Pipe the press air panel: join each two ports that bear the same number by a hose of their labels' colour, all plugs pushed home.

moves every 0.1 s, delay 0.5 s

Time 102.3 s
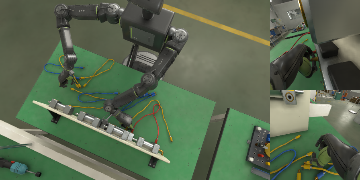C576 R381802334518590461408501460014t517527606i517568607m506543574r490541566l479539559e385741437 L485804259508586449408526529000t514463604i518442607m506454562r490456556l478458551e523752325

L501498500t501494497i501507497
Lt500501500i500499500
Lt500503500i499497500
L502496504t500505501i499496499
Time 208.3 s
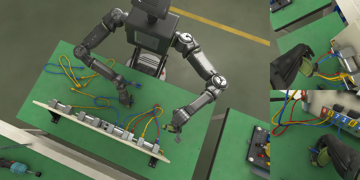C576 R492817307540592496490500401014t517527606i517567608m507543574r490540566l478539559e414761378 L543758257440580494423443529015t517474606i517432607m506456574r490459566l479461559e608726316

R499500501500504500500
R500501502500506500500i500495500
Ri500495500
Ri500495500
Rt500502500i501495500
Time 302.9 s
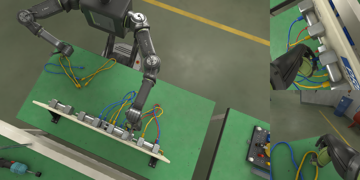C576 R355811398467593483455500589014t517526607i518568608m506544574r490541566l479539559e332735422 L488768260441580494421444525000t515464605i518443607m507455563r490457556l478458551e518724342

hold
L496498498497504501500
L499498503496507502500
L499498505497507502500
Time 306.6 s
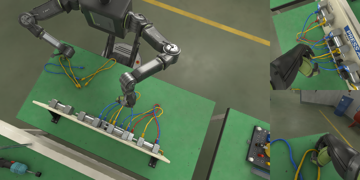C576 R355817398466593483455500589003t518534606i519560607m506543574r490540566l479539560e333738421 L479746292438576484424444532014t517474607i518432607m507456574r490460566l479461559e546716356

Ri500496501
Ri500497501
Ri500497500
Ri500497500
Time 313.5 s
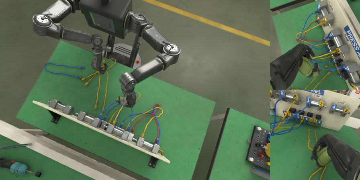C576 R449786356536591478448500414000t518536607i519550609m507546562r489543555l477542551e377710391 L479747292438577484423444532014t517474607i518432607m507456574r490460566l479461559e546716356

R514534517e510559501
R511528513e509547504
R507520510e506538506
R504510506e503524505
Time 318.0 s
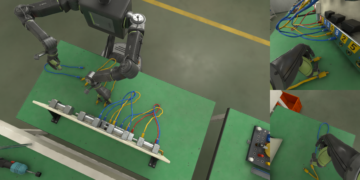C576 R367779355533576444424556533015t517526607i517568607m507543574r490540566l478539559e327736433 L442811305482587453406500535014t517474607i518432607m507456574r490460566l479461559e491731340

R502499500 L502500499
hold
R502499500 L502499500
hold
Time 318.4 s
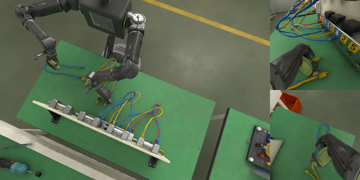C576 R367779355532576444424556532015t517526607i517568607m507543574r490540566l478539559e327736433 L442811305482587453406500535014t517474607i518432607m507456574r490460566l479461559e491731340

hold
L504502499504499498500
L506506498508498497500
L505509499506499498500
L503510500
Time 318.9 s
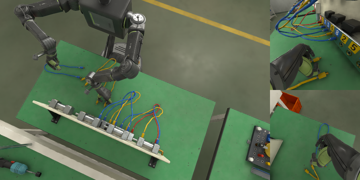C576 R367779354532576444424556532015t517526607i517568607m507543574r490540566l478539559e327736432 L443811305482587453406500535014t517474607i518432607m507456574r490460566l479461559e491731340

L502509501
L501507501
hold
hold
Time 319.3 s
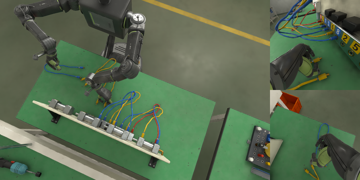C576 R367779354532576444424556532015t517526607i517568607m507543574r490540566l478539559e327736432 L444813304486590459406500533014t517474607i518432607m507456574r490460566l479461559e491732340

hold
L501503500
L501505500
L501505501
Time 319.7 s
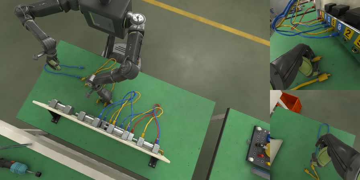C576 R367779354532576444424556532015t517526607i517568607m507543574r490540566l478539559e327736432 L445817304486591460406500534014t517474607i518432607m507456574r490460566l479461559e491735340

hold
Li499500501
hold
Lt500496501i500504501
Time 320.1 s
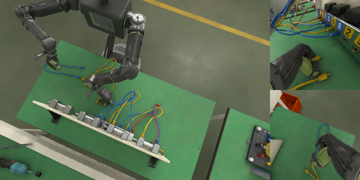C576 R367779355532576444424556532015t517526607i517568607m507543574r490540566l478539559e327736432 L444817304486590460406500533014t517473606i518432607m507456574r490460566l479461559e491735340

L502504500
L503504500i500505501
Li500505500
Lt499498500i500505500
Li500504500
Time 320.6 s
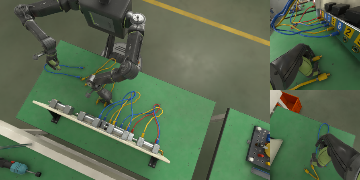C576 R367779355532576444424556532015t517526607i517568607m507543574r490540566l478539559e327736432 L444817304486590460406500533013t518473606i517433607m507456574r490460566l479461559e490735340

Lt499503501i500504501
Li500504501
Lt500497499i501502499
Lt501486495i502510494m500500498r500500498l500500498
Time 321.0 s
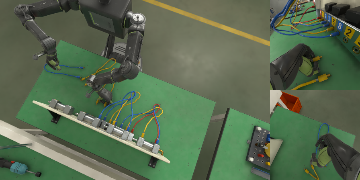C576 R367779354532576444424556532015t517526607i517568607m507543574r490540566l478539559e327736432 L445817304486590460406500533006t518469606i518439607m507456574r490460566l479461559e491735340

Lt502478489i504516488m500500497r500500497
L501502501t502478488i504519487m500500497r500500497l501500497
L501496501t502478488i505520487m500500497r500500497
L502488501499500499500m500500497r500500497l501499498
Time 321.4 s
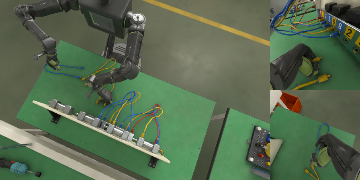C576 R367779354532576444424556532015t517526607i517568607m507543574r490540566l478539559e327736432 L445817304486590460406500533005t518470606i519443607m507456574r490460566l479461559e491735340

L501474499495502496500t502480489i504519488m500500497r500500497l500500498
L500465496492503493500t501484491i503516490m500500497r500500497l500500498
L497471485490504491500t501488494i503512493m500500497l500500498
L495483475490505490500t500491495i501510495m500500497r500499497l500499498
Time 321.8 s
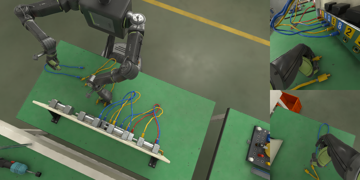C576 R367779354532576444424556532015t517526607i517568607m507543574r490540566l478539559e327736432 L445817304486591460406500533001t519465605i519444606m507456571r490460562l479460556e491735340

L495493477493503493500i502510495m500500497l500499498
L497499486496501497500m500500497l500499498
L500501493m500499498r500499499e498509499
L501500497l500499499e503509498
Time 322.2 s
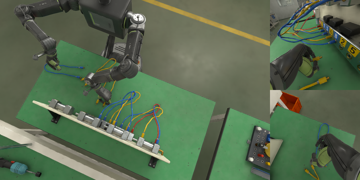C576 R367779355532576444424556532015t517526607i517568607m507543574r490540566l478539559e327736432 L445805300492587451408512537001t518466606i519443607m507456567r490460559l479460553e488729341

Lr499499499
L500499500r499499499
hold
hold
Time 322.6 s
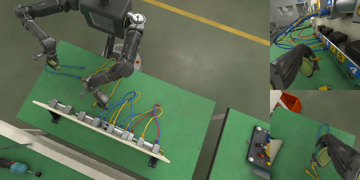C576 R367779354532576444424556532015t517526607i517568607m507543574r490540566l478539559e327736432 L443804293497584446410521538001t518466606i518443607m507456563r490459557l478459551e485731341

hold
L499500494503499500500
L496501487507497501500e495510500
L494500484508496501500e495516500
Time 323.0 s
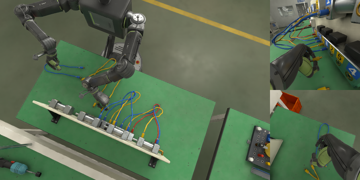C576 R367779354532576444424556532015t517526607i517568607m507543574r490540566l478539559e327736432 L443804292497584446410521538002t518466606i519443607m507455563r490458556l478458551e485732341

L494499484508496501500t501489494i502511493r500499500
L496499487t502487493i503514492
L497498490i503513492
L497499492t501490495i502511494
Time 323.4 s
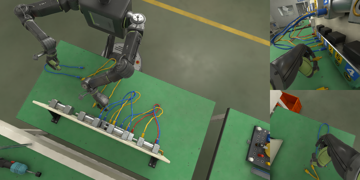C576 R367779354532576444424556532015t517526607i517568607m507543574r490540566l478539559e327736432 L442805290497586450409519537002t518466606i519443607m507455563r490458556l478458551e484733341

L498498493i502510494
L499498496
Lt502488494i503513493
Lt502486492i503515491
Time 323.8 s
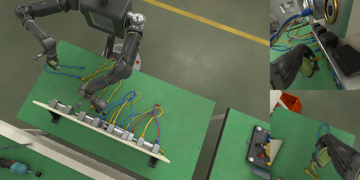C576 R367779354532576444424556532015t517526607i517568607m507543574r490540566l478539559e327736432 L439805284499590456408516535001t518466606i519443607m507455563r490457556l478458551e481737341

Lt503483490i504517489
L500499499t504480488i505520487
L502499504t504479487i505521485
L504498508
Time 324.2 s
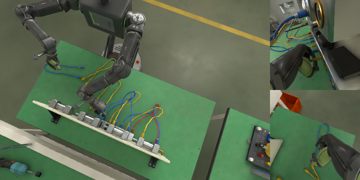C576 R367779355532576444424556532015t517526607i517568607m507543574r490540566l478539559e327736432 L439805282499590456408516535001t517465606i518443607m507455563r490457556l478458551e480738342

L504498508t503480488i505519487
L504498505t502484491i503516490m500499499r500499499
Lt502488494i503512493m500499498r500499498l500499499
Lt501491496i502510495m500500499l500500499
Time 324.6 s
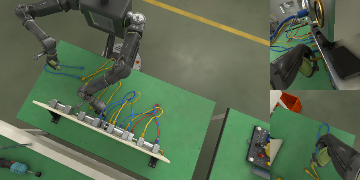C576 R367779354532576444424556532015t517526607i517568607m507543574r490540566l478539559e327736432 L439805283498590456408515535001t518465605i519443607m507455563r490457556l478458551e480738342

Lt501491495r500500499
Lm500500501r500500501l500501501
hold
hold
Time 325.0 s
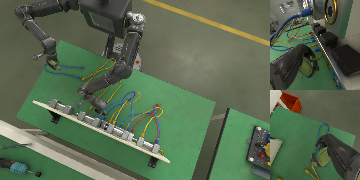C576 R367779354532576444424556532015t517526607i517568607m507543574r490540566l478539559e327736432 L440805285498590456408516535002t518465606i519443607m507454562r490456555l478458550e482737341

L500499501
L499500500
L499500498
L499499496
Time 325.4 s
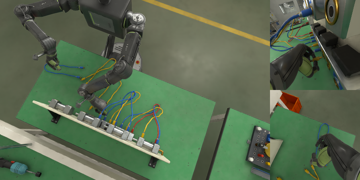C576 R367779354532576444424556532015t517526607i517568607m507543574r490540566l478539559e327736432 L440805285498590456408516535002t518466606i519443608m507454562r490456556l477458551e482737341

L499498494
L498498493
Lt502489495i502512493r500501500l501500500
Lt503487493i502514491
Lt504485492i503516490
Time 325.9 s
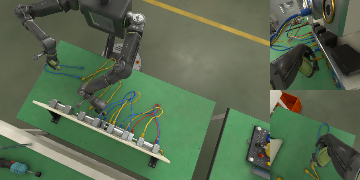C576 R367779354532576444424556532015t517526607i517568607m507543574r490540566l478539559e327736432 L439805284498590456408516535002t518466606i519443608m507454562r490456556l477458551e481737342

Lt505483490i504518488
Lt505481489i503520487
Lt506478487i505521485
Li505521485
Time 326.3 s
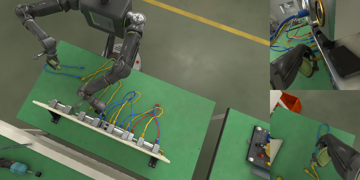C576 R368779355532576444424556532015t517526607i517568607m507543574r490540566l478539559e327736432 L439805283499590456408516535002t516465605i518443608m507454562r490457556l478458551e480738342

L502498504
L506498513500500500500
L511499522t504479487i505520486
L514498528t503483490i504517489r500499499
